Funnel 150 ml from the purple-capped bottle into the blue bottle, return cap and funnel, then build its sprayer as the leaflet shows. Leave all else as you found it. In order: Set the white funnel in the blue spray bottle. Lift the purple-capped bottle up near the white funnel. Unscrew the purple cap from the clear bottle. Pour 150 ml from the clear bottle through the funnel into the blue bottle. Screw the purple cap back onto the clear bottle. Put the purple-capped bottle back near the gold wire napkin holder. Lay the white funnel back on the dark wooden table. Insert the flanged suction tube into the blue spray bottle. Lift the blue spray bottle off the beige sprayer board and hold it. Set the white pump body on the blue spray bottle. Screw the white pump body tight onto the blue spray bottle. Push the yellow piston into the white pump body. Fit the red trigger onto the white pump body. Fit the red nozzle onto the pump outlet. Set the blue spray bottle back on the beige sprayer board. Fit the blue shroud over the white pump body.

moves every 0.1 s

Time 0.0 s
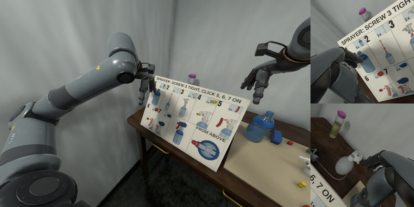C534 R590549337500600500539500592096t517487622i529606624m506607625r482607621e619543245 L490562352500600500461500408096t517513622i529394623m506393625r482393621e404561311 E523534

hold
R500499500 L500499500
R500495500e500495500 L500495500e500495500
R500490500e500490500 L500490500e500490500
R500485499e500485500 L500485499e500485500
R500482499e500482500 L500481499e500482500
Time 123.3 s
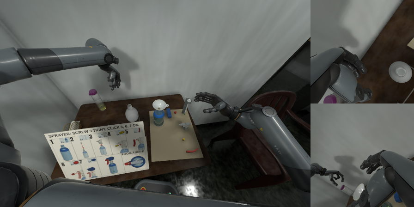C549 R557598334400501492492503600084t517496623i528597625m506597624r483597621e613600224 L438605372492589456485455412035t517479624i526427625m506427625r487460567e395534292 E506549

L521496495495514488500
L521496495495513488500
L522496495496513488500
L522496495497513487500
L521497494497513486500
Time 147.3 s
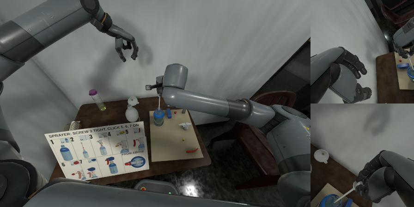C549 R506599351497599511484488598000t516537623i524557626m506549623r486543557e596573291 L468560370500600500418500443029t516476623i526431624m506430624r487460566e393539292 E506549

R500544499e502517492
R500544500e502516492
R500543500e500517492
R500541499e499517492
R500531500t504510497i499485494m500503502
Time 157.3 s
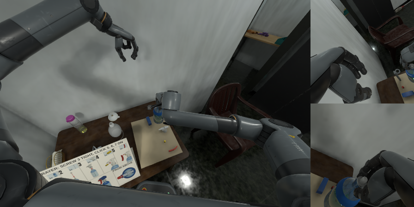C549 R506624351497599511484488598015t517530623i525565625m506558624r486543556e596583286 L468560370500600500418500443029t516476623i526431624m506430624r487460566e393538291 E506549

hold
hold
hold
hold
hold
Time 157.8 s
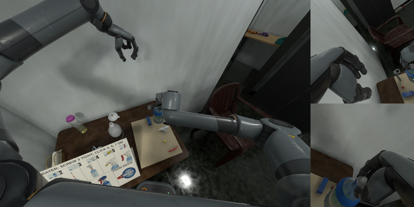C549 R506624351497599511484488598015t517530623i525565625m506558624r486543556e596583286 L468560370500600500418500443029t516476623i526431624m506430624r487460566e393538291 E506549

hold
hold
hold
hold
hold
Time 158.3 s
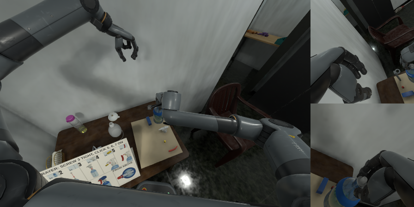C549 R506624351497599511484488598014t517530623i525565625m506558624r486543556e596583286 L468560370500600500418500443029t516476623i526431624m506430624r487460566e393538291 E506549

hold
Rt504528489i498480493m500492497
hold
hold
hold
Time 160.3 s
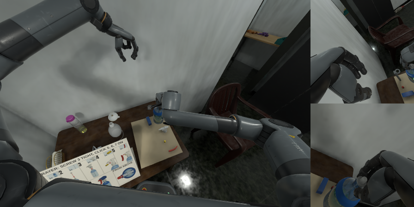C549 R506624351497599511484488598015t517530623i525565625m506558624r486543556e596583286 L468560370500600500418500443029t516476623i526431624m506430624r487460566e393538291 E506549

Lt500503501i500496501m500499500
Lt500512502i501485503m500491502r500501510
Lt500524501i502477502m500479502r500495532
Lt501529499i503470498m500475502r498464552
Lt501525497i502480497m500474499r495437544
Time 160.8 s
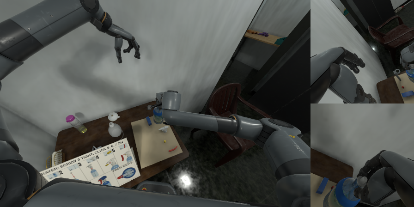C549 R506624351497599511484488598015t517530623i525565625m506558624r486543556e596583286 L468560370500600500418500443079t517501624i528403626m506408627r486445610e393538291 E506549

Lt501516497i501487497m500481498r495438523
Lt500508498i501494499r497467503
Lr499487498
Lr500495499
hold
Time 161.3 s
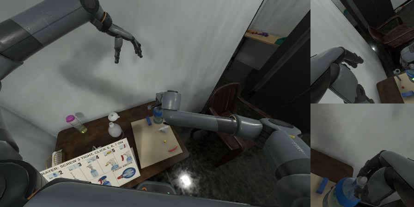C549 R506624351497599511484488598015t517530623i525565625m506558624r486543556e596583286 L468560370500600500418500443096t517513622i529395624m506393625r482394621e393538291 E506549

R499497499
R497490498 L499497499497500498500
R493481496 L498495499493499495500
R485467492 L499494499489499492500
R478457489 L499496498487499489500
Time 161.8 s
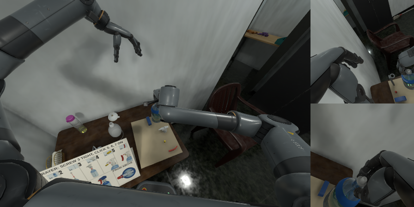C549 R501613348496599512484488598015t517530623i525565625m506558624r486543556e594582289 L468558370509599488418501442096t517513622i529395624m506393625r482393621e394538293 E506549

R475452488e481482520 L500500498486499489500
R476454488 L501505497486499489500
R481462490 L504509497486499489500
R487474493t503527489i498479491 L505513497486499489500
R494487496 L507517497486499489500
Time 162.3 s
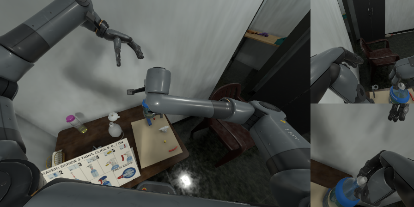C549 R492594343497599511484488598014t517530623i525564625m506558624r486543556e585574297 L470562367530588464420503440096t517513622i529395624m506393625r482393621e396543295 E506549

R499495499 L508521497486499489500
L509524498485499489500
L509526497485500489500
L508529497486500489500
L508532497486500489500e504520503
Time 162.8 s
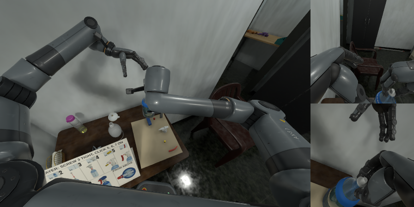C549 R491594343497599511484488598014t516530623i525564624m506558624r486543556e584574297 L475575365547568443421503439096t517513622i529395624m506393625r482393621e397553297 E506549

L509534496486500489500
L509534496486500489500
L508535497485500489500
Rt506528489i498480492 L508536497485501489500e515535504
L507536497486501490500e517537503
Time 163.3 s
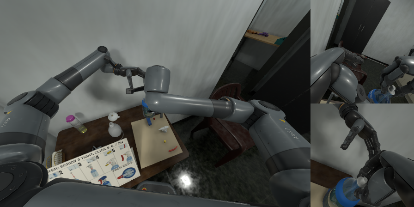C549 R492594343497599511484488598014t516530623i525564624m506558624r486543556e584574297 L480593363557539428421503439096t517513622i529395624m506393625r482393621e403568300 E506549

L505536497486501490500e520537502
L503534497485501490500e522533501
L502532497485501490500e525531502
L500530497485502490500
L498528498486502491500
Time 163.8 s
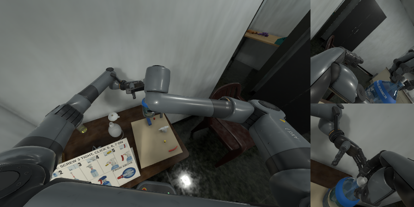C549 R492594343497599511484488598014t517530623i525564624m506558624r486543556e584574298 L481609361560506420420501440096t517513622i529395624m506393625r482393621e416585301 E506549

L494524498491502495500
L492519498
L494509499499501500500
L498502499
hold
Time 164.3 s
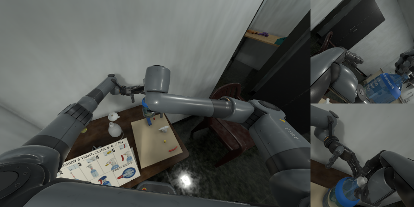C549 R492594343497599511484488598014t517530623i525564624m506558624r486543556e584574298 L479615361558499419419500442096t517513622i529395624m506393625r482393621e423587304 E506549

hold
hold
hold
hold
hold
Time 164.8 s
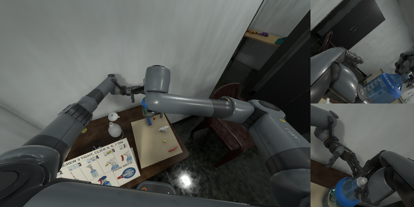C549 R492594343497599511484488598014t517530623i525564624m506558624r486543556e584574297 L479616361558500419419500442096t517513622i529395624m506393625r482393621e423587304 E506549

hold
L504499495501500501500
L508498489501500502500
L512498482501500502500e478514481
L515498477501500502500e478516478
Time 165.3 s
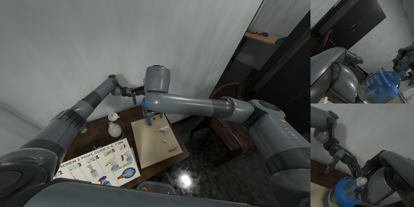C549 R492594343497599511484488598014t517530623i525564624m506558624r486543556e584574297 L483615355558502419419499442096t517513622i529395624m506393625r482393621e417590299 E506549

L516498476e481513479
L516500477e484509483
L516501477
L515501478
L513500482
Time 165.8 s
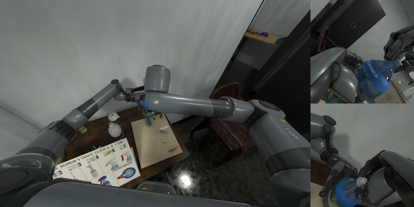C549 R492594343497599511484488598014t517530623i525564624m506558624r486543556e584574297 L491615343558503419419498442096t517513622i529395624m506393625r482393621e409595290 E506549

L509500487
L505500493
hold
L500500500
hold
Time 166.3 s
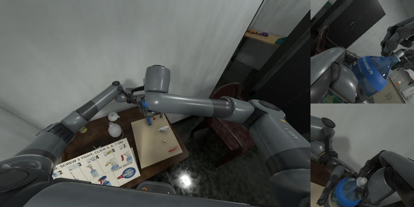C549 R492594343497599511484488598014t517530623i525564624m506558624r486543556e584574297 L493615341558503419419498442096t517513622i529395624m506393625r482393621e407596288 E506549

hold
hold
Lt500498501i500502501m500502500r500502500
Lt500495502i499505501m500505500r500505500
Rt506528489m500494497 Lt500499500
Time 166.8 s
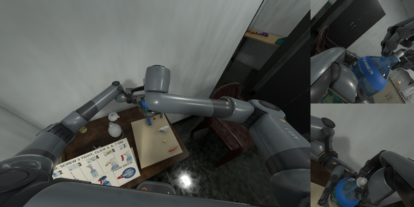C549 R492593343497599511484488598014t517530623i525564624m506558624r486543556e584574298 L493615341558503419419499442096t517511623i529399625m506396625r482396621e407596288 E506549

Lt500501500i499505500m500505500r500504500
Li500504500m500505500r500504500
Li500504500m500505500r500505500
Li500504500m500505500r500505500
Li500504500m500505500r500505500
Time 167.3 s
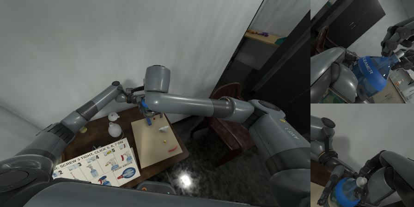C549 R492594343497599511484488598014t518530623i525564624m506557624r486543556e584574298 L493615341558503419419499442091t517512622i528406625m506403625r483403621e407596288 E506549

Li500504500m500505500r500505500
Li500504500m500505500r500505500
Li500504500m500505500r500505500
Li500504500m500505500r500505500
Li500504500m500505500r500505500
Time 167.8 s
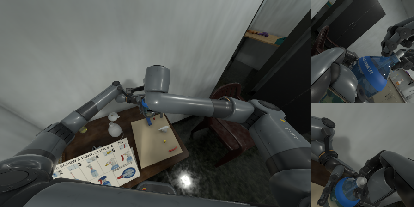C549 R491594343497599511484488598014t518530623i525564624m506557624r486543556e584574297 L493615341558503419419499442084t517512622i527412625m506411625r484411621e407596288 E506549

Li500504500m500505500r500505500
Li500504500m500505500r500505500
Li500504500m500505500r500505500
Li500504500m500505500r500505500
Li500505500m500505500r500505500
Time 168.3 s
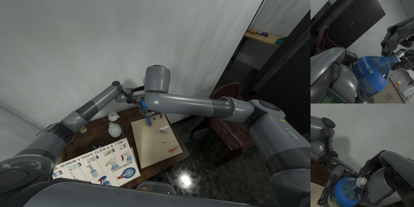C549 R492594343497599511484488598014t518530623i525564624m506557624r486543556e584574297 L493615341558503419419499442078t517512622i527418625m506418625r484418621e407596288 E506549

Li500505500m500505500r500505500
Li500505500m500505500r500499500
Li500505500m500505500
Lt500495502i500501500m500501500r500501500
Rt503528489m500495498 Lt500483504i500505499m500502499r500501500
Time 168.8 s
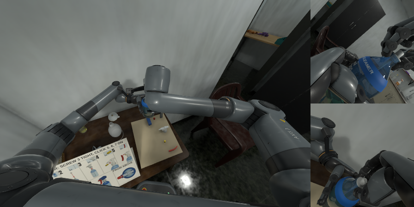C549 R491594343497599511484488598014t518530623i525564624m506557624r486543556e584574297 L493615341558503419419498442073t517512622i526422625m506422625r484419621e407596288 E506549

Lt500470505i499511498m500505498r500503500
Lt501462503i499519496m500510497r500505499
Li498520496m500512497
Lt501470502
hold
